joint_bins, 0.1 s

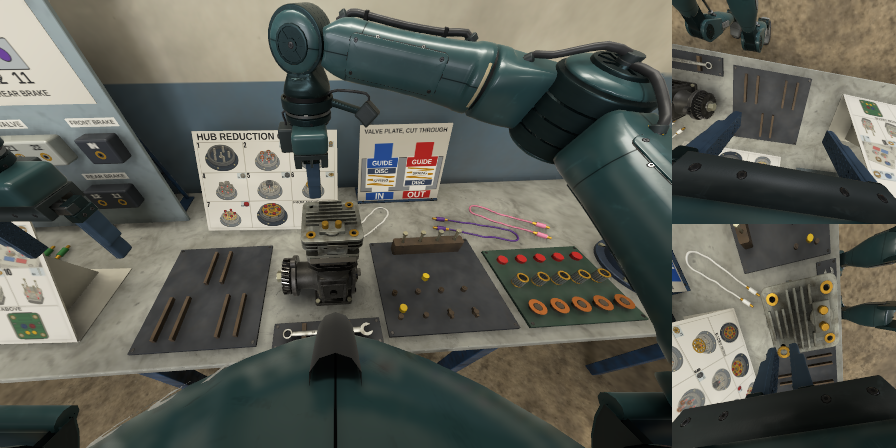R joints 102 7 -85 81 101 -98 -19, 442 38 1076, 0 0 -100, -100 -9 0, 16. L joints 95 86 -68 128 107 -110 44, 301 357 1079, 0 0 -100, 0 100 0, 110. Torso joints 393. Base. Head 0 46. Camera 110 0 1322, 70 0 -72, 0 -100 0

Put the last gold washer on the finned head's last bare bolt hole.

126 127 126 127 127 129 128 30 128 128 128 128 128 128 128 254 128 128 128 128 128 128
